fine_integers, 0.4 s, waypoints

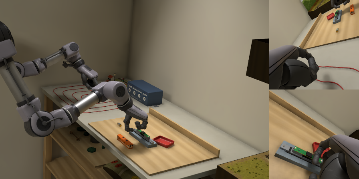R 549 -447 60, 2 -1 -100, 95 -32 2, 10, tips 16 29 107, 22 62 108, 5 44 73, -11 40 65, -27 38 59. L 622 12 81, 4 -11 -99, -52 85 -12, 0, tips 33 -78 95, 26 -110 121, 5 -40 64, -11 -37 59, -27 -36 54. Base. Camera -501 -1605 769, 63 71 -32, 77 -64 9
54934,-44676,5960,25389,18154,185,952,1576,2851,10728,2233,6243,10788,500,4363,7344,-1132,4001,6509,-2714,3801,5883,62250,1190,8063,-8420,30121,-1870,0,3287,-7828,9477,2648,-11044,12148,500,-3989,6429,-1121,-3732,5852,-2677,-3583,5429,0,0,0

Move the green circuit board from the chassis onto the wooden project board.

59569,-45671,5960,25217,18805,-69,1057,1576,2851,10828,2221,6504,10951,500,4359,7489,-1132,4001,6609,-2713,3700,5929,62241,1197,8033,-8419,30133,-1869,0,3259,-7816,9460,2628,-10955,12112,500,-3958,6487,-1129,-3715,5930,-2672,-3586,5422,-10,-28,-5
